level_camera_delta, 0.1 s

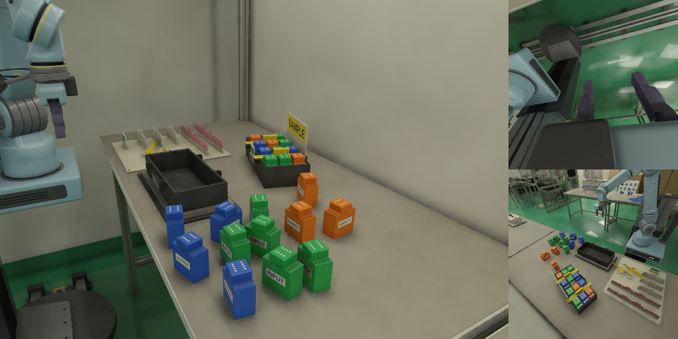R -397 194 714, 0 100 0, 45 0 -89, 51. Base. Camera 441, 0 38 93, 100 -1 0

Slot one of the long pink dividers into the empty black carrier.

R513508536500510500464
